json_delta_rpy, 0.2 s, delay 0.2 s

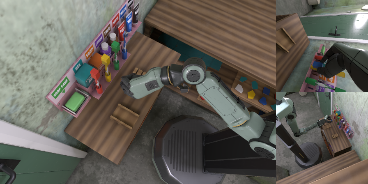R 534 -153 987, 62 -49 -61, 62 79 0, 4, tips 20 41 149, 21 74 150, 8 53 77, -13 51 68. Camera 504 155 1654, -3 -37 -93, -99 -11 7

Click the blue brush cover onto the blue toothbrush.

{"arm": {"position": {"x": -9.7, "y": -26.9, "z": 37.5}, "rotation": {"roll": 0.2, "pitch": 0.1, "yaw": -1.0}, "grip": 0.00}}
